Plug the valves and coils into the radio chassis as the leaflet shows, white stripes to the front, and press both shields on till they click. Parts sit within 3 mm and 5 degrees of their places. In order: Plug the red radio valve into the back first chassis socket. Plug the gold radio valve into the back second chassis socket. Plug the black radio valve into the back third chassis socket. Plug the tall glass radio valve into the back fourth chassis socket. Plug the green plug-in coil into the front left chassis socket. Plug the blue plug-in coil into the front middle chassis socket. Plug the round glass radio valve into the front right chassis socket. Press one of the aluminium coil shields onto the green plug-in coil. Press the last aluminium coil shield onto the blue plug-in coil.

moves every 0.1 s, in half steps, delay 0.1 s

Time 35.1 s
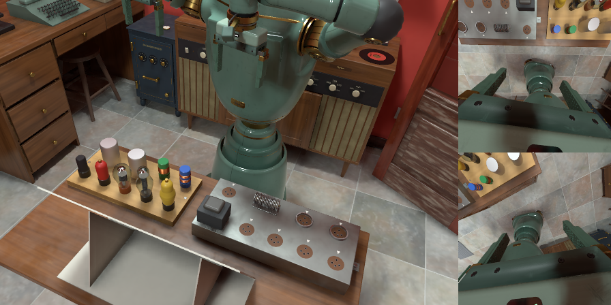C541 R446608501500600501418499558110e409574560 L513612446500600500418500558110e583568436

hold
R502496502
R502492502e503490505 Le500498498
R502484502e505480507 Le500494498
R502478502e507474507 L502500502e502490498
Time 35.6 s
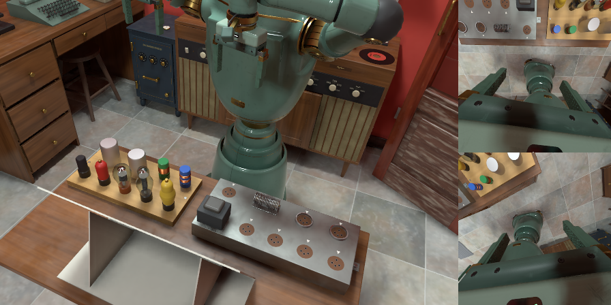C541 R446607501500600501418499558110e410573560 L512612446500600500418500558110e583568436

R502474502e507470507 L502502502e502490498
R500468500e509464507 Le502488498
R500464500e511458510 Le502484498
R502462502e511456510 Le502484498
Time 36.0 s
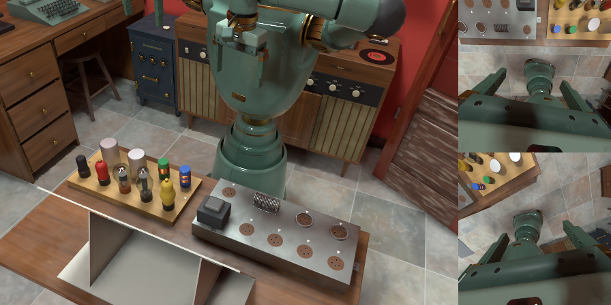C541 R446600501500600501418499558110e412564562 L513613446500600500418500558110e583564436

R502460502e511456508 Le502484498
R500458500e509456507 L500500500e502484498
R500458500e509454507 Le502482498
R502460500e509454507 Le502482500
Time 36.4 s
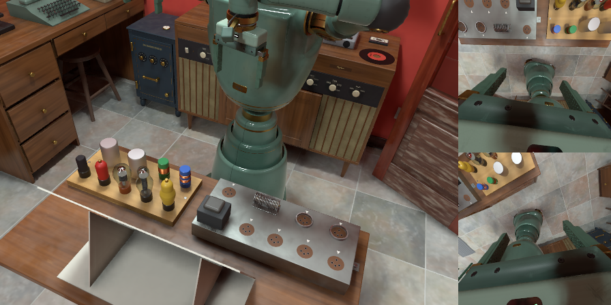C541 R446590501500600501418500558110e415554564 L513613446500600500418500558110e583561435

R502464500e507458505 Le502484500
R500466500e507462505 Le502484500
R498470500e507466505 L500498500e502486500
R500474500e505472505 Le502490500
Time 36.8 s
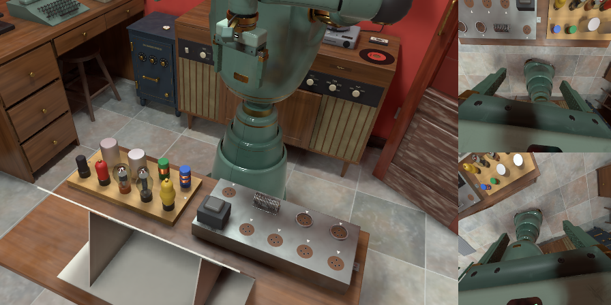C541 R446584501500600501418499558110e416547565 L513613446500600500418500557110e583558435

R500480500e504478503 L500496502e502490500
R500488500e504484503
R500494500
hold
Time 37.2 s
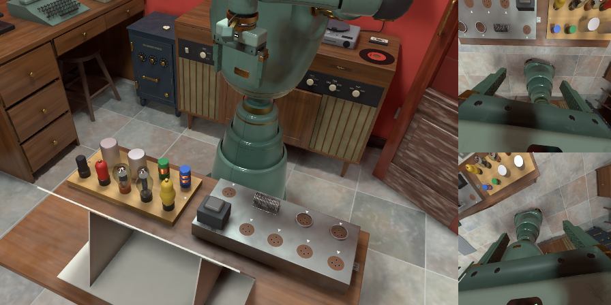C541 R446581501500600501418499558110e417542565 L513613446500600500418500558110e583556435

hold
hold
hold
B501499499
B504497496
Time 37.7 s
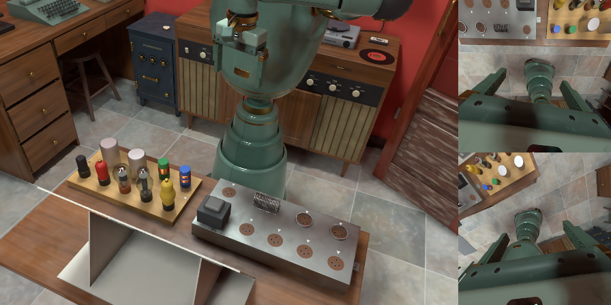C541 R446580501500600501418499558110e417542565 L513613446500600500418500558110e583556435

L500498500 B508494492
B512491488
B516489484
B518487481
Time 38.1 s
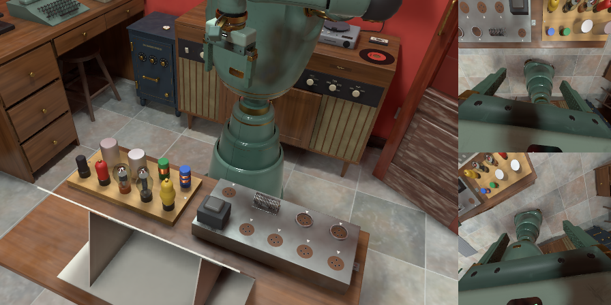C541 R439580502500600501420499560110e413542567 L505612445500600500420500560110e577556433

B521485479
B523483477
B525482475
B525481474
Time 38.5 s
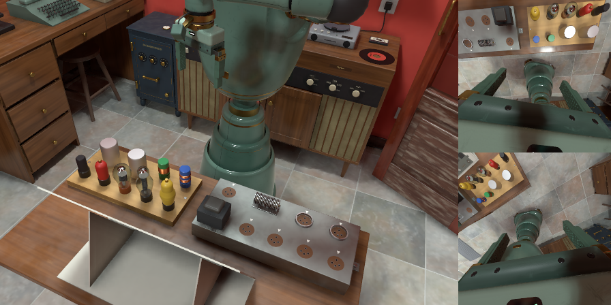C541 R425580505500600501424499565110e404542571 L486612444500600500424500565110e558556428

B526481474
B525481474
B524482475
B523484477
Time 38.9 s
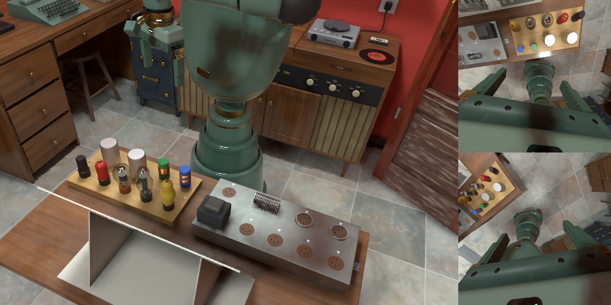C541 R408580511500600501430499571110e392542578 L465612445500600500429500571110e535556423

B521485479
B518487482
B514489486
B511491489
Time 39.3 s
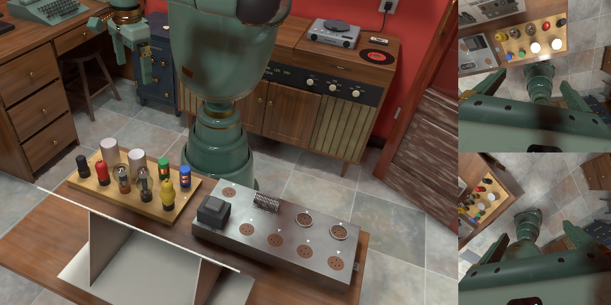C541 R395581515500600501434500575110e384542584 L448612446500600500434500575110e516556420

B508495492
hold
hold
hold
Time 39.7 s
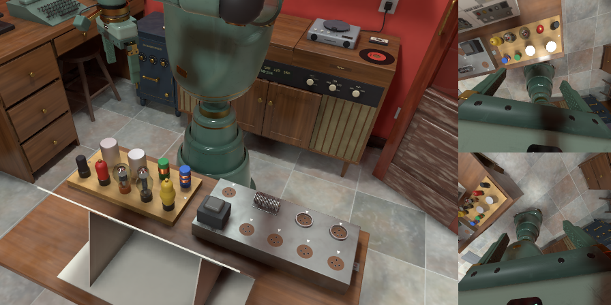C541 R391581517500600501435500576110e380542586 L443613447500600500435500576110e509556419

hold
hold
hold
hold
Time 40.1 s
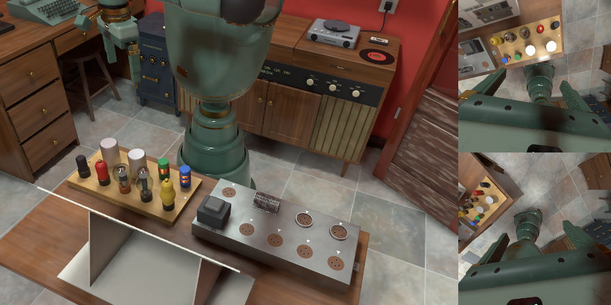C541 R392580517500600501435499576110e380542586 L443612447500600500435500576110e509556419

hold
hold
hold
L491508493500494500460
L480518483500484500460
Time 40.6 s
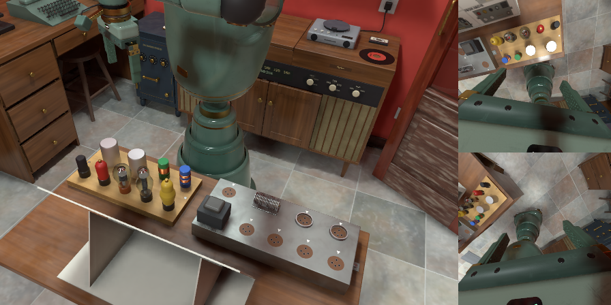C541 R392580517500600501435499576110e380542586 L443612447500600500435500576110e509556419

L466534471500474500460
L455550465500468500470
L453560463500464502500
L457564465500462502500
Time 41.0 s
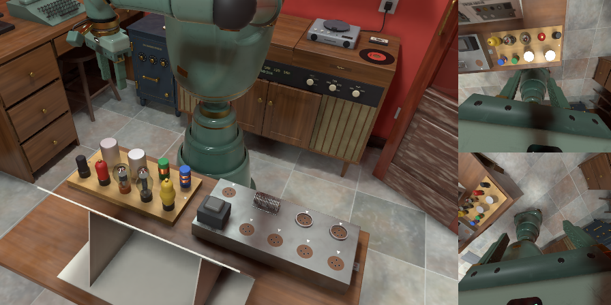C541 R392580517500600501435499576110e380542586 L436620441501600501423500564047e504559419

L464568468498460502500
L468574473498460502500
L471578477500462502500
L477580480500462502500
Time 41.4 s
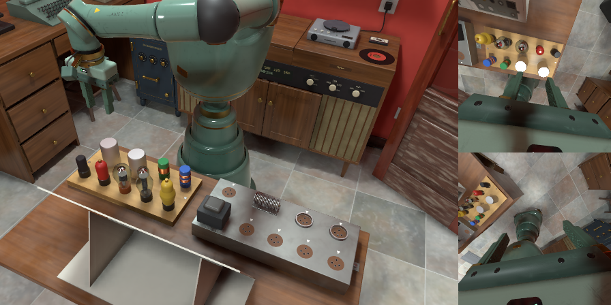C541 R392580517500600501435499576110e380542586 L428635434501600500408501538047e496567420

L482582485498462502500
L485584490498462502500
L489584492500462502500
L493580495500462502500
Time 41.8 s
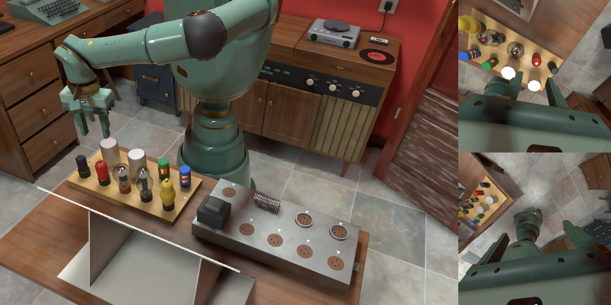C541 R392580517500600501435499576110e380542586 L424653431501600500401501511047e491576421

L498562498500470502500
L500544500500480502500
L500520500
L500506502500498502500
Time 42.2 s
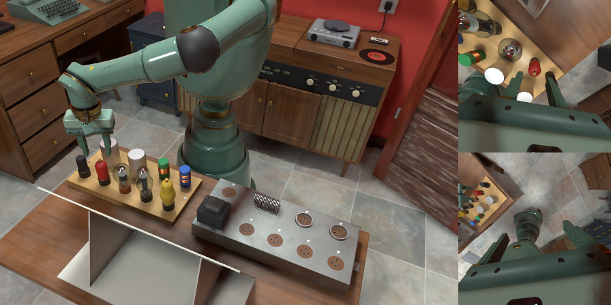C541 R392580517500600501435499576110e380542586 L423667430501600500401501488047e488584423

hold
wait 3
L502498500
hold
hold
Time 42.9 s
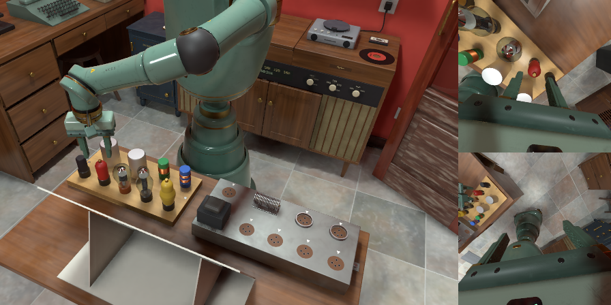C541 R392580517500600501435499576110e380542586 L423668430500600500401500487047e488584423

hold
L500506500
L502518500
L502532502
L502544500
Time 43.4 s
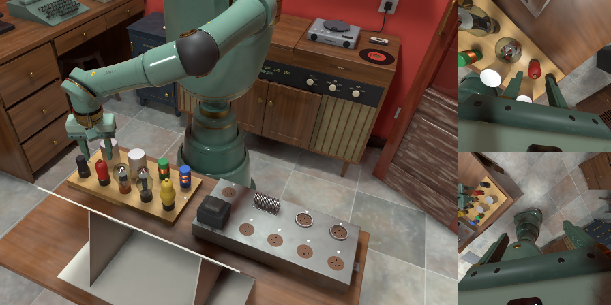C541 R392580517500600501435499576110e380542586 L423672430500600500401500487047e488587423

L502550500
L502548500498500500500
L500534500
L500522500
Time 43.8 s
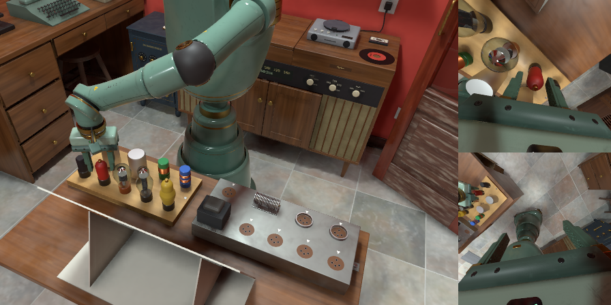C541 R392580517500600501435499576110e380542586 L423681430501600500401501488047e487592425

hold
L502502500
hold
L500498500500500500492
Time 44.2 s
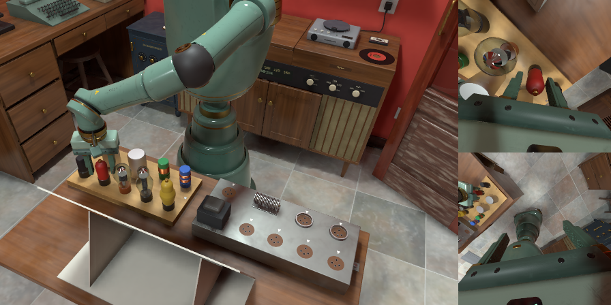C541 R392580517500600501435499576110e380542586 L423683430500600500401500488047e486594425

hold
L500500500500500500492
hold
L502500500500500500492
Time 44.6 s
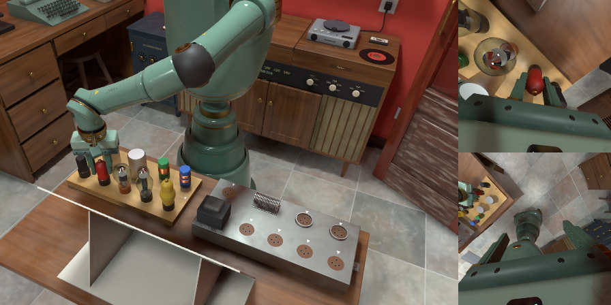C541 R392580517500600501435499576110e380542586 L423683430500600500401500488031e486594425

hold
hold
hold
L502486500
L502466500
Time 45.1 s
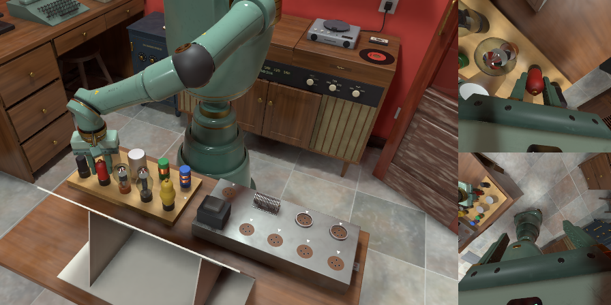C541 R392580517500600501435499576110e380542586 L423683430500600500401500488031e486594425

L502438500
L506418499
L515408496500502498500
L524408491500504498500
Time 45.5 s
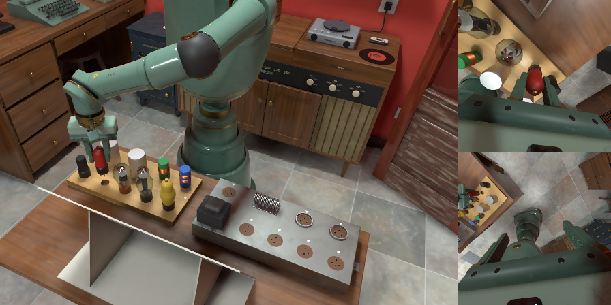C541 R392580517500600501435499576110e380542586 L424669429500600499401500488031e489587423

L534416487500506500500
L545426482502508500500
L556440478502510498500
L567452474500512498500
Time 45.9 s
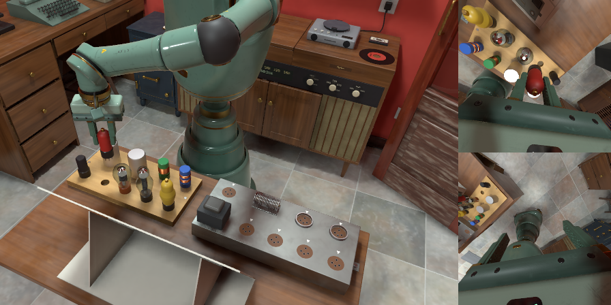C541 R392580517500600501435500576110e380542586 L434650425499600500400499494031e502574417

L580466467500514498500
L590478463500516498500
L597490460500518498500
L601500458500518498500
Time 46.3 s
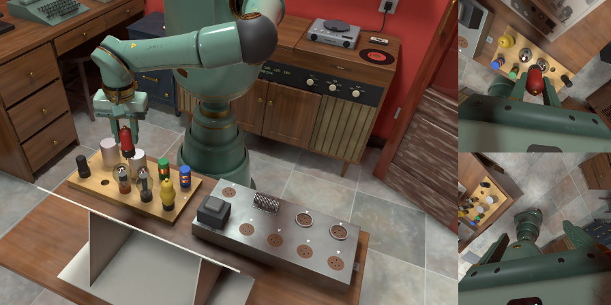C541 R392580517500600501435500576110e380542586 L449645419499600499400499504031e516572414

L601506458500518498500e601510501
L599512458500518498500e594510508
L599514458500518498500
L601514458500518498500
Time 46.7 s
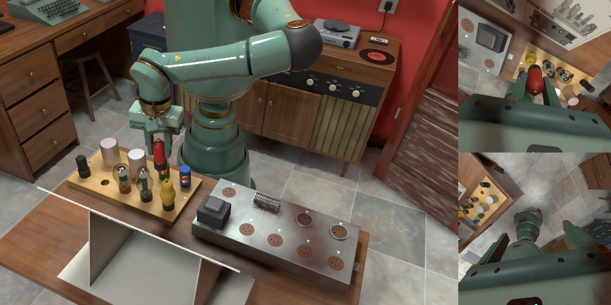C541 R392580517500600501435500576110e380542586 L471647410500600500402500518031e538575414

L601514460500516498500
L599512460500516498500
L599512458498518500500
L599512458498518500500
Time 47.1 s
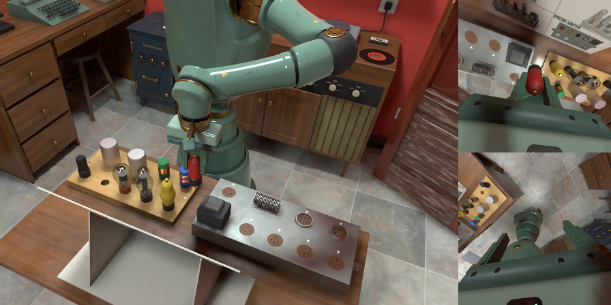C541 R392580517500600501435500576110e380542586 L493650401500600500405500530031e558579419

L599512460500518498500
L599514460500518498500
L599514458498518500500
L597512460498516500500
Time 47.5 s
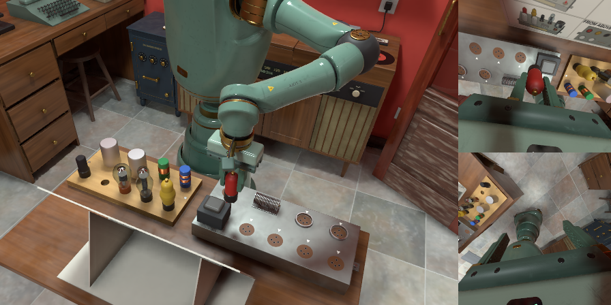C541 R392580517500600501435500576110e380542586 L514653392500600500410500543031e573583428

L599512460500516498500
L599512460500518498500e530514531
L597512460498518500500e526514528
L597512458498518500500e519512521
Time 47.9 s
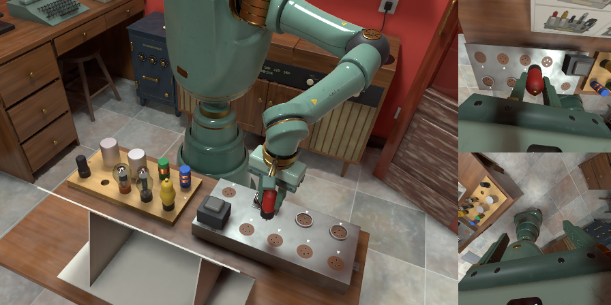C541 R392581517500600501435499576110e380542586 L536656383500600500416500555031e581585435

L597514458498518498500e512510516
L597518460498518498500
L595520460498516500500
L595524460498516500500
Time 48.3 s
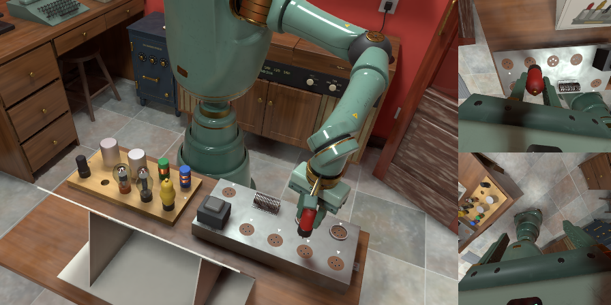C541 R392580517500600501435499576110e380542586 L560660374499600500425499567031e584587439

L587528462498516498500
L573534469498514498500
L548534479498510498500
L522528489
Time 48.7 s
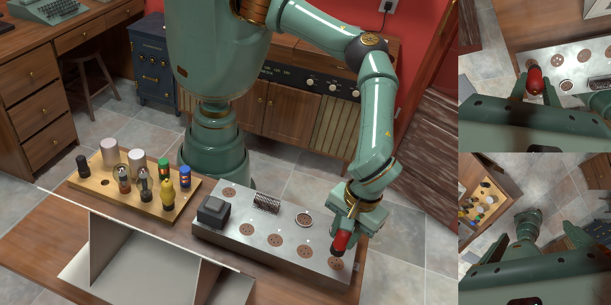C541 R392580517500600501435499576110e380542586 L574667368500600500432499573031e581587435

L507516495
L500504498
hold
hold
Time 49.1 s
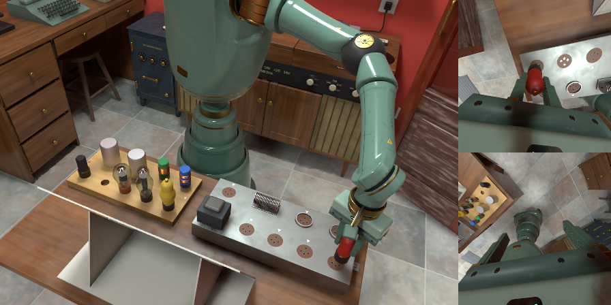C541 R392580517500600501435499576110e380542586 L576670367500600500433500574031e579586433

hold
L498502502
L493506503
L491508505
L493508503e499492496
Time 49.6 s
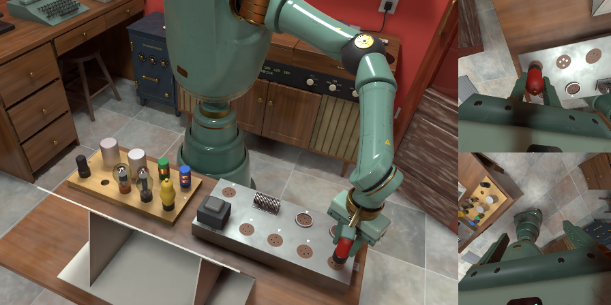C541 R392580517500600501435499576110e380542586 L575671367500600500433500574031e579586433

L498508502e495492495
L500510502e495494495
L498510500
L500510500
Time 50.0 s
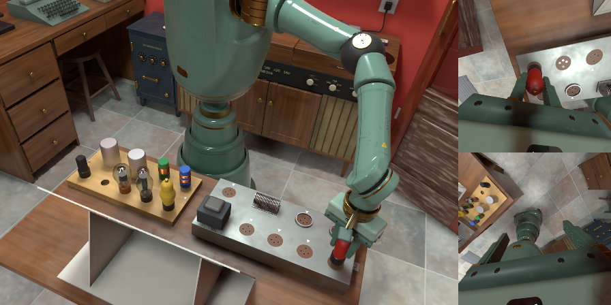C541 R392580517500600501435499576110e380542586 L575673367501600500433501574031e577585432

L498512502
L498514502500500502500
L498516502
L498516502
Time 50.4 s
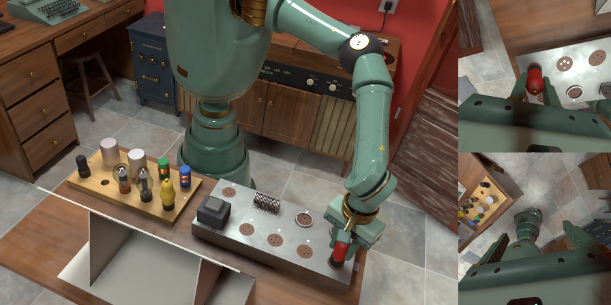C541 R392580517500600501435500576110e380542586 L575674367500600499433501574031e576585431

L498518502
L500522502
L500526502
L500524502
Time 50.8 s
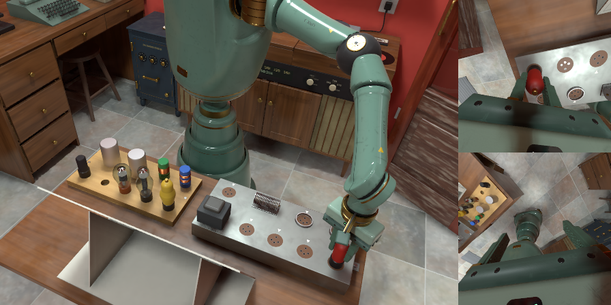C541 R392580517500600501435500576110e380542586 L575676367500600498433501574031e575585430

L500502500
hold
hold
L500502500498500500500
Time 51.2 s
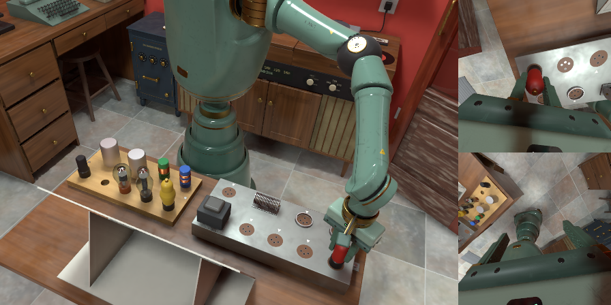C541 R392580517500600501435499576110e380542586 L575676367500600500433500574031e575586430

hold
R500500498 L500502500
L500500498
hold
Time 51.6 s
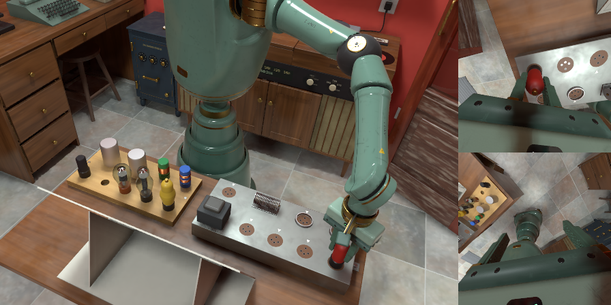C541 R392580517500600501435499576110e380542586 L575676367500600499433501574031e575585430

hold
hold
L500500500500500500500
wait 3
L500500500500500500516
hold
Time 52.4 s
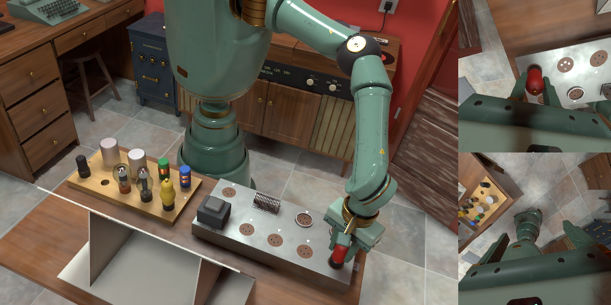C541 R392580517500600501435499576110e380542586 L575676367500600500433500574033e575586430

hold
hold
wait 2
L500486502
L497470504
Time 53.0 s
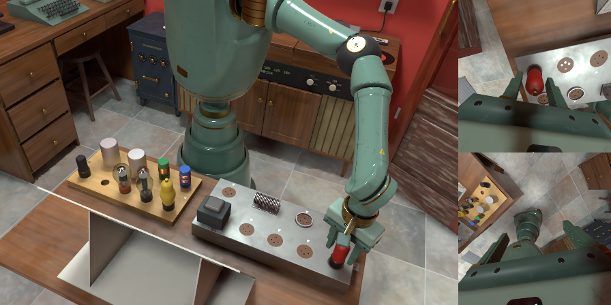C541 R392580517500600501435499576110e380542586 L575676367500600500433500574047e575586430

L491448507
L484430510
L472426514500502500500
L457432520
